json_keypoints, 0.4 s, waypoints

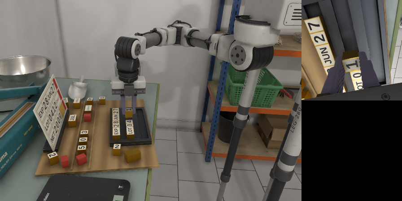R 625 -46 77, 0 1 -100, -100 0 0, 24. Base. Camera 669 707 521, -14 -87 -47, -99 14 3
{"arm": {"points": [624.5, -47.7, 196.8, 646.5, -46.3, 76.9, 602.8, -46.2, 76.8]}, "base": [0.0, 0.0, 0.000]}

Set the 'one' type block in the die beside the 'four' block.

{"arm": {"points": [625.2, -46.3, 173.1, 641.7, -44.0, 53.1, 608.0, -43.7, 53.2]}}
